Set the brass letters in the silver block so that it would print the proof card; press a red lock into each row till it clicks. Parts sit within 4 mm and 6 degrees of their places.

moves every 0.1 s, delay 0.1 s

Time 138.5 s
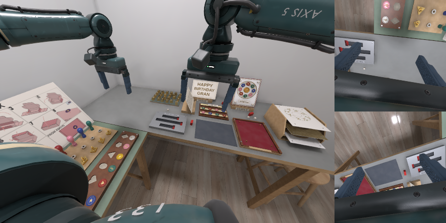C538 R528548320500600500408500538110e584505271 L449554358499600500408499539110e399504301 E522537

hold
R500498500 L500498500
R500492500e500492500 L500492500e500492500
R500483500e500483500 L500483500e500483500
R500476500e500477500 L500476500e500477500
R500473500e499476499 L500472500e501476500
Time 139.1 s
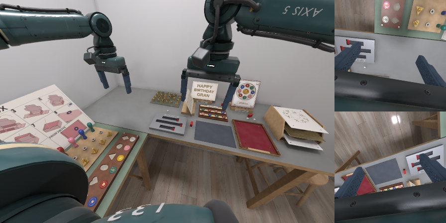C538 R528548320500600500408500538110e584506271 L449554358499600500408499539110e399505301 E522537

R500475500e499477500 L500475500e501477500
R500477500e500478500 L500478500e500478500
R500479500e500479500 L500480500e500478500
R500479500e500479500 L500479500e500478500
R500479500e500479500 L500479500e500479500
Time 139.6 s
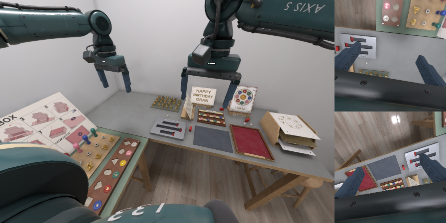C538 R528546320500600500408500538110e583505271 L449553358499600500408499539110e400504301 E522537

R500481500e501480500 L500481500e500480500
R500487500e502482501 L500486500e499482501
R500495500
hold
hold
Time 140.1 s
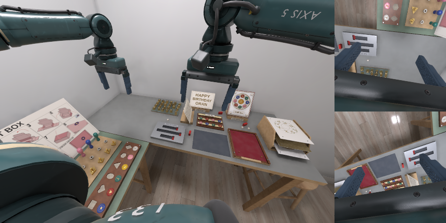C538 R528549320500600500408500538110e584505271 L449555358499600500408499540110e399504301 E522537

hold
hold
hold
B502499504
B504497512
B507495520
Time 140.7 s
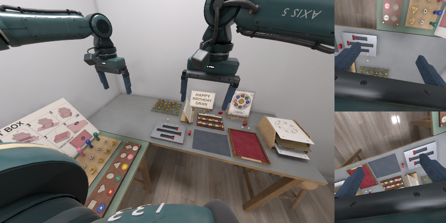C538 R528548320500600500408500538110e584505271 L449554358499600500408499539110e399504301 E522537

B509492528
B512490536
B515489544
B518488550
B520486556
